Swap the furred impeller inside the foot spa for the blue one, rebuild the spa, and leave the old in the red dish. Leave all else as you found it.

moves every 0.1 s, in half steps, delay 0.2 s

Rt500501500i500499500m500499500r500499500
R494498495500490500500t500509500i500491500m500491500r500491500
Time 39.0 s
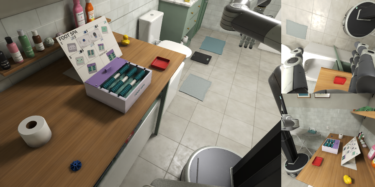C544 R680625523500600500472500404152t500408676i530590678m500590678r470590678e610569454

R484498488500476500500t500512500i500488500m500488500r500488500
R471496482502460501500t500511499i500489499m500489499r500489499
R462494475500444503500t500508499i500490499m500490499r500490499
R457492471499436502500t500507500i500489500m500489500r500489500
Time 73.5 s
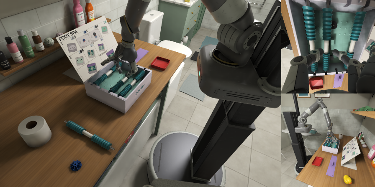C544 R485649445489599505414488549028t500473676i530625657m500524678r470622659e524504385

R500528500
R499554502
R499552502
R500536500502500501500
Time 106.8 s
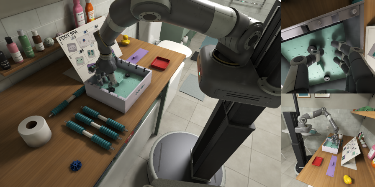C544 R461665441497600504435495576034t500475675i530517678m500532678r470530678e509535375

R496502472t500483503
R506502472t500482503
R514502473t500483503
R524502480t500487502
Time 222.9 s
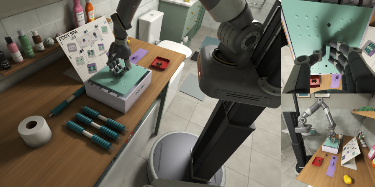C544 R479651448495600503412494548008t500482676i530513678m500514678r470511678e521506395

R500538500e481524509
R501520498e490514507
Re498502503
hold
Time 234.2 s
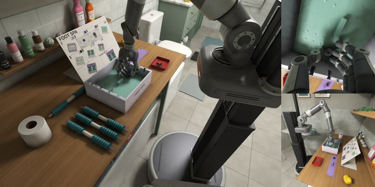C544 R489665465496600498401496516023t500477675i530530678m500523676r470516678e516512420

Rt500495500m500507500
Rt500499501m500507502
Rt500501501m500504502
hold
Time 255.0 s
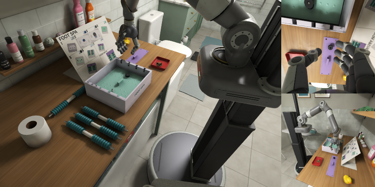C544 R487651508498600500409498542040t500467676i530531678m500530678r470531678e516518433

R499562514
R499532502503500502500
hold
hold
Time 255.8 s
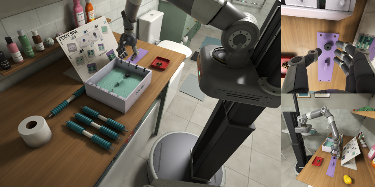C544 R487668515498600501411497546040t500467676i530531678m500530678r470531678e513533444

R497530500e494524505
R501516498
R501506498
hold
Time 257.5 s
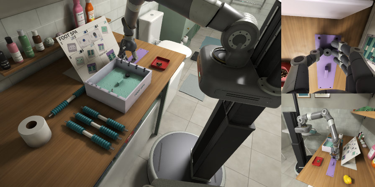C544 R487676515498600501412497548023t500474676i530517678m500520676r470531678e511540445

R500496500
R500476500
R500452500
R498424499
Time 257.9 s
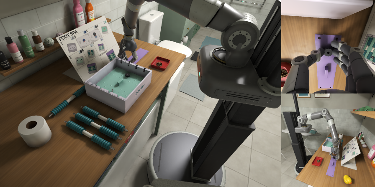C544 R487676515498600501412497548023t500477675i530517678m500523676r470531678e511539445

R499408494
R496408472500504500500
R490416446498506499500e507440436
R482426420498510499500
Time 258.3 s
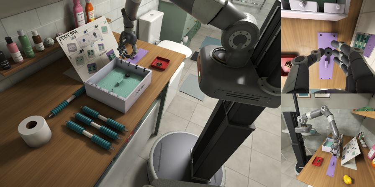C544 R487661515497600502412497548023t500477675i530517678m500523676r470531678e513529441

R477440402498512499500
R477456392498514499500
R476466386500514497500e507466406
R474476382500514497500e508474404
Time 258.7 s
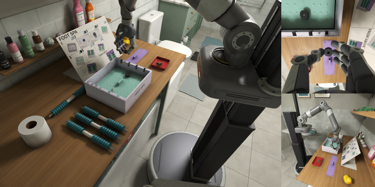C544 R483644498497600501416496554023t500477675i530517678m500523677r470531678e516515425

R472482378498514499500e512480409
R474490382498514499500e514486413
R476494384498514499500e514492416
R476502381498514499500e515498419
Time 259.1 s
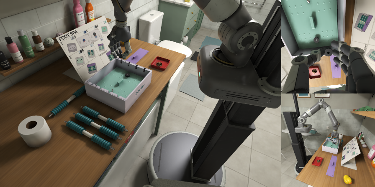C544 R478639472497600502423497563023t500477675i530517678m500523677r470531678e518508404

R476510384498514499500e512504422
R476520391498512499500e509514430
R479530403498512499500e504520441
R486536435497508500500e497522460
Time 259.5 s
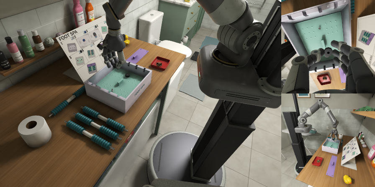C544 R472639446498600501430497571023t500477675i530517678m500523677r470531678e522507385

R494536468499504502500e490520483
R498522489
hold
hold
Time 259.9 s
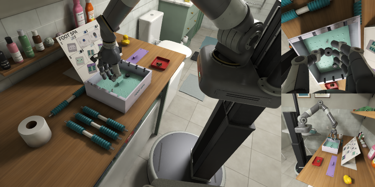C544 R469647431498600501435498576023t500477675i530517678m500523677r470531678e521512376

hold
R501508498
R502520497499498502500
R502538497
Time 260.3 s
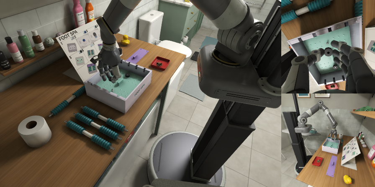C544 R469647431498600501435498576023t500477675i530517678m500523677r470531678e521513376

R501552498
R500554500
R500544500
R502524501
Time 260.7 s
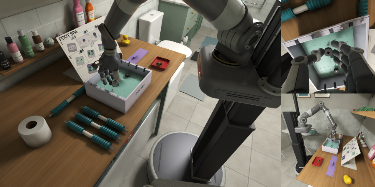C544 R469656430497600500434498575023t500477675i530517678m500523677r470531678e516518378

hold
hold
hold
R498508499
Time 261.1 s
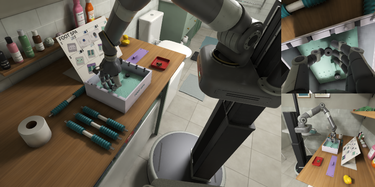C544 R469661430497600500434498575023t500477675i530517678m500523677r470531678e515520378

R498516499
R500518500499502502500
R502516501
hold
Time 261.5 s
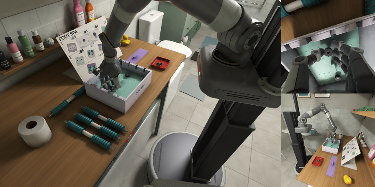C544 R469663430497600500434498575023t500477675i530517678m500523677r470531678e514521379

R500502500
hold
hold
Rt500490500m500505499
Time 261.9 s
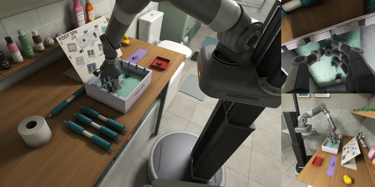C544 R469665430496600500435498576023t500477675i530517678m500523677r470531678e514522380

Rt500491500m500504499
Rt500491499m500504499
Rt500494500m500506500
R500500500t500499500m500507501
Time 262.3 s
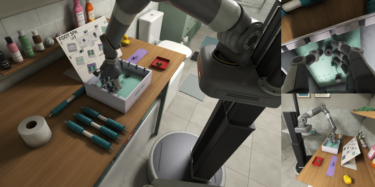C544 R469665430496600500435498576034t500470675i530517678m500526676r470531678e514522380

Rt500501501m500505502
hold
hold
Rm500500501
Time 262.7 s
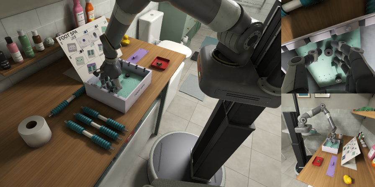C544 R469665430496600500435498576041t500469676i530517678m500533677r470531678e514522380

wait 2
R484498501506500499500
R470496503508500499500e498522472
R469498502e497520480
R472500504e494516495
R476500512t500502500
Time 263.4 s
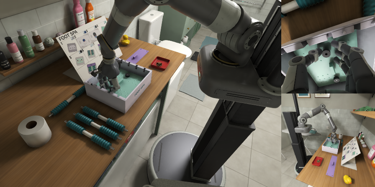C544 R465664430497600503435495576041t500468676i530517678m500533678r470531678e513525376

R478500516t500503500
R482500521t500505499
R488500526t500507498
R498500530t500507498
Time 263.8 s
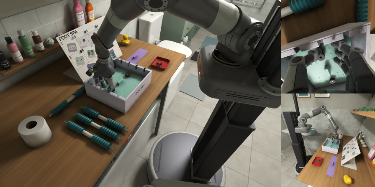C544 R460664432497600503435496576042t500468676i530517678m500533678r470531678e511528378

R505500531t500506498
R513500527502498501500t500502499
R516500522t500495501
R518500516
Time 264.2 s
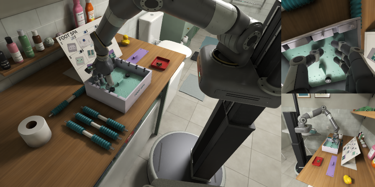C544 R459664438497600504435495576035t500475674i530517678m500533678r470531678e510528382

R521502513t500493502
R527502507t500489503
R530500500t500485504
R527500490t500484503
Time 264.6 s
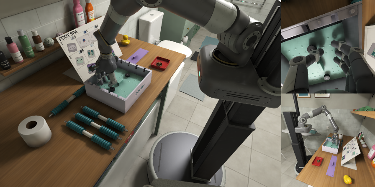C544 R463664442496600504435494576037t500473675i530517678m500533678r470531678e510526384

R526502482t500484503
R517502473t500488501e509494481
R511502471t500498500e508498476
R504500474t500509498
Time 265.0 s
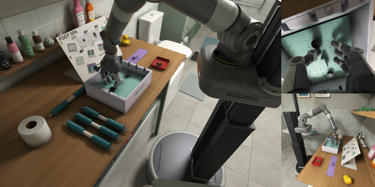C544 R469664440496600504435495575050t500460678i530517678m500533678r470531678e512523383

R498500476t500511498
R489500477t500510498
R484500481t500508499
R479500485t500511498
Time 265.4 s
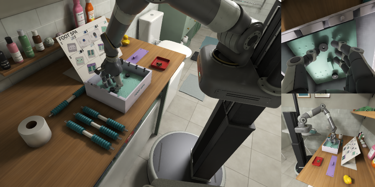C544 R470665435496600504435494575047t500463677i530517678m500533678r470531678e513523379

R478500489t500514497
R475500494t500515496
R470500500t500516495
R472500512
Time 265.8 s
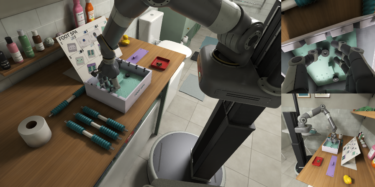C544 R466665431497600504435495575042t500468676i530517678m500533678r470531678e513524376

R476500520t500509497
R482500524t500499500
R490500527t500487503
R496498526t500488504
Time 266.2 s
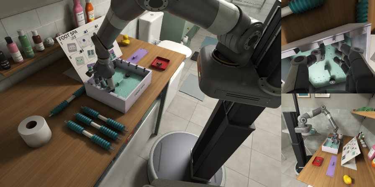C544 R460665432497600504435495576029t500480673i530517678m500533678r470531678e512527377

R503500527
R511500525t500492502
R518502523t500491502
R524502518t500488502
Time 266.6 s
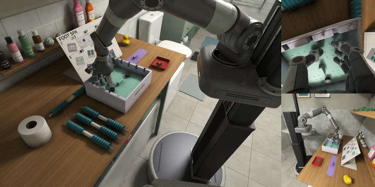C544 R459664437496600504435495576037t500472675i530517678m500533678r470531678e510528381

R528502513t500486503e502496504
R529504504t500485503
R531504495t500485502
R529504487
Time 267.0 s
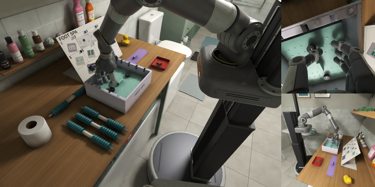C544 R463664443496600504435494576040t500469676i530517678m500533678r470531678e510526384

R525504479t500489501
R518502471t500497500
R511500471t500508499
R503500475t500514498
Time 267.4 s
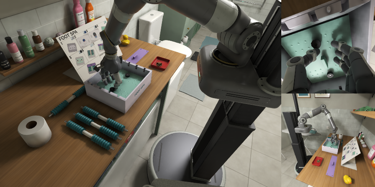C544 R469665441496600504435495575050t500460677i530517678m500533678r470531678e511524383

R496500478t500510499
R489500477t500507499
R482498477t500508498
R477500484t500510498
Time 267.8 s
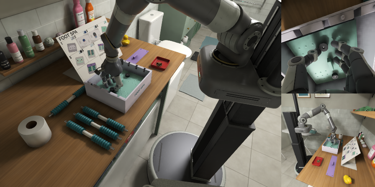C544 R470665435497600504434495575043t500467676i530517678m500533678r470531678e513523379

R474500488t500512497
R472500494t500513496
R472498502
R472498512
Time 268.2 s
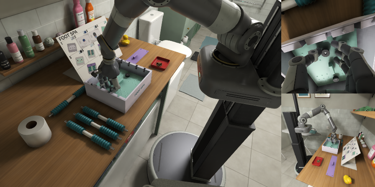C544 R465665430497600504435495575040t500469676i530517678m500533678r470531678e513525376

R476500520t500506498
R482502524t500499500
R490500527t500490503
R496500529t500486504
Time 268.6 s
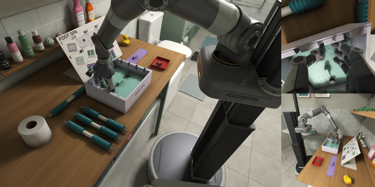C544 R460665432497600504435495576032t500477673i530517678m500533678r470531678e512527377

R503500527t500491503e493504512
R512502524t500490502
R521502523t500490502
R527502520t500489502
